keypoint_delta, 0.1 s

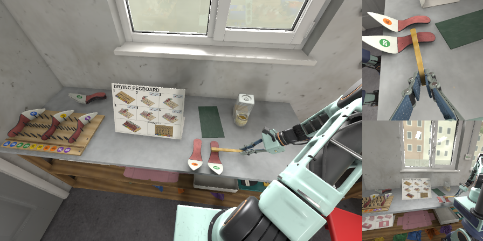R 340 709 403, -60 79 13, 10 -9 99, 13. Base. Head 6 49. Camera 756, 0 75 66, 100 0 0

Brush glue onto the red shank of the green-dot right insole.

R526499496502502505501502496 B500500500 E499500
